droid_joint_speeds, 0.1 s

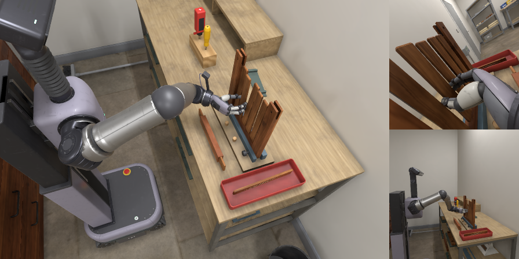R joints 119 4 39 97 47 93 47, 618 -75 159, 100 0 -8, -1 -100 -8, 24, tips 13 19 105, 19 54 106, 5 56 105, -8 36 47. Torso joints 699. Base. Camera 259 -578 877, 18 52 -84, 95 -32 1

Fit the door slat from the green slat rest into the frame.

[0.01, 0.00, 0.00, 0.03, 0.00, 0.02, 0.01, 0.88, 0.010, -0.050, 0.010, 0.001, 0.025, 0.009, 0.000, 0.015, 0.005, 0.000, 0.000, 0.000, 0.000, 0.000, 0.000, 0.00]
